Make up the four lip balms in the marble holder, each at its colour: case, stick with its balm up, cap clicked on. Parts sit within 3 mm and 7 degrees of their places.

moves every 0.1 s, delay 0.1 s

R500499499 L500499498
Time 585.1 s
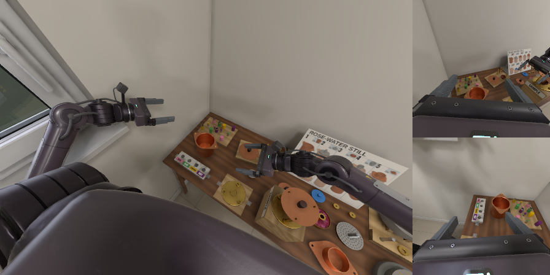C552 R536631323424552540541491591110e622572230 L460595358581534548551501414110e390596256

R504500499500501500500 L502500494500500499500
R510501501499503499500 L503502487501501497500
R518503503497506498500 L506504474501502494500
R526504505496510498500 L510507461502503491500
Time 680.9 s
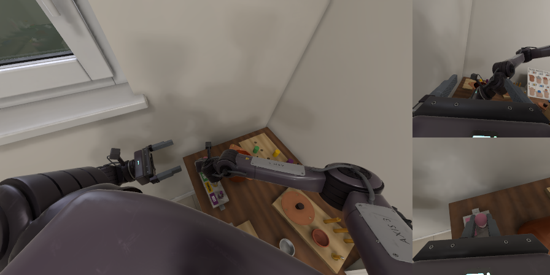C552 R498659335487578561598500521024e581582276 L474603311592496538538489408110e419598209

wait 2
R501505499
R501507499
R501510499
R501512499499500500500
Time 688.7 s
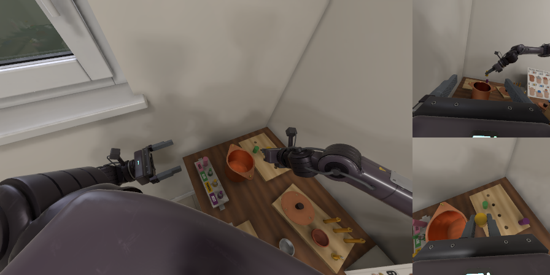C552 R564630330495575565600500508025e623563234 L473603311592496538538489408110e419598209

R455493473500492500500
R455497472500492500500
R455502472500491500500
R456507472500490500500e492507516
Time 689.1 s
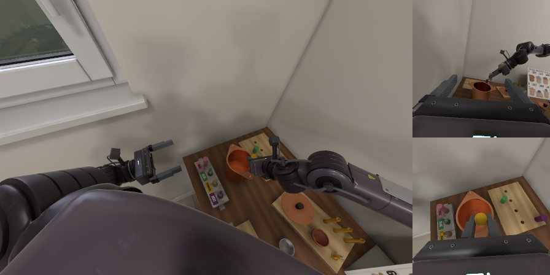C552 R544628319487575564598500520025e622565238 L473603311592496538538489408110e419599209

R458514472500491500500
R460520473500492500500
R463525474500492501500
R467528476500492501500
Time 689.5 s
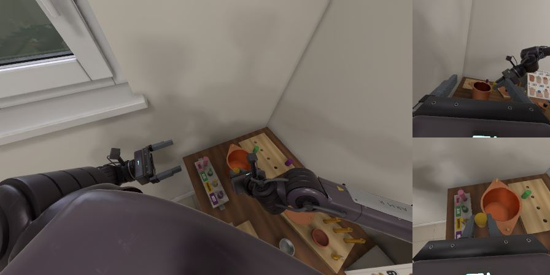C552 R526635307479576562594500533025e617571245 L473603311592496538538489408110e419599209

R473527481500494500500
R479522485500496500500
R486516490500497500500
R492509494
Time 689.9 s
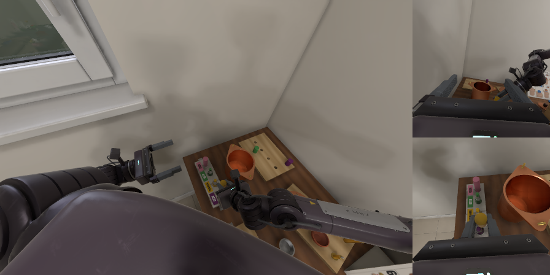C552 R515646299474576560591500540025e613578248 L473603311592496538538489408110e419599209

R497504497500499500500
R499501498
hold
hold
R496500506
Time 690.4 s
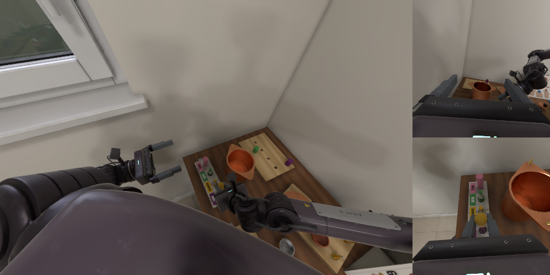C552 R513648298473576559591500542025e612579249 L473603311592496538538489408110e419599209

R493501513
R492502516
R491502517
R493502514
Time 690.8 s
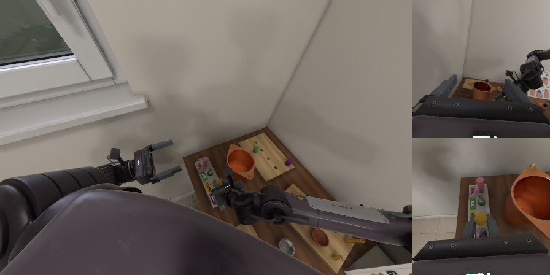C552 R511648303473576559591500542025e609581252 L473603311592496538538489408110e419599209

R496502509
R498502504
R499503501
R500507500
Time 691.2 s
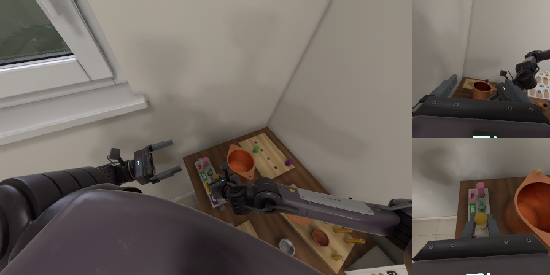C552 R509650308473576559591500542025e606583255 L473603311592496538538489408110e419599209

R500512499
R500514499
R500514499
R501511499
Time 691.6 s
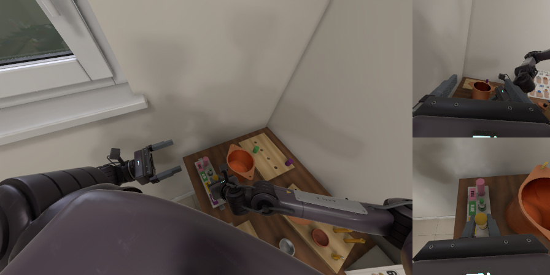C552 R508654309473576559591500542025e605583256 L473603311592496538538489408110e419599209

R500509499
R500508499
R500507498
hold
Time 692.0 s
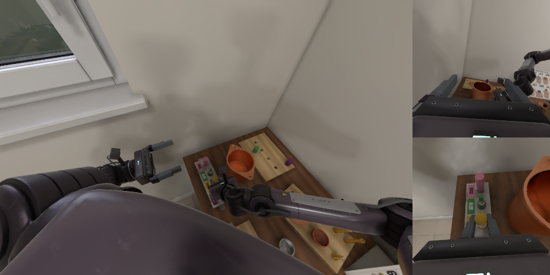C552 R508659309473576559591500542025e604584256 L473603311592496538538489408110e419599209

hold
hold
hold
hold
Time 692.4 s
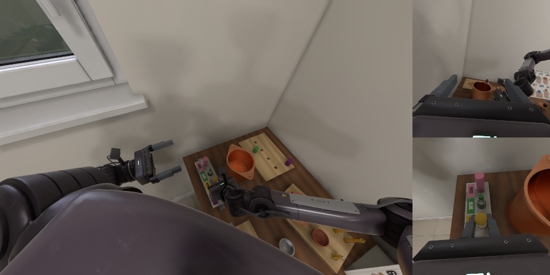C552 R508660309473575560591500541025e604584257 L473603311592496538538489408110e419599210

hold
hold
hold
R500505499
R500507499
